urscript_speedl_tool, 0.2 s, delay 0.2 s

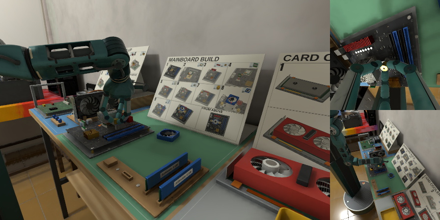R -175 199 570, -22 96 15, -8 14 -99, 16, tips 0 -17 153, 12 7 153, -15 9 152. Base. Camera 1060, -1 29 96, 100 2 0

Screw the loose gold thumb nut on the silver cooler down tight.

speedl(in_tool([0.000, 0.000, 0.000, 0.00, 0.00, 0.00]), a=5)
rq_move(199)
set_thumb([0.000, 0.081, -0.075])
set_index([-0.086, -0.054, -0.107])
set_middle([0.085, -0.051, -0.103])
set_base([0.000, 0.000, 0.00])
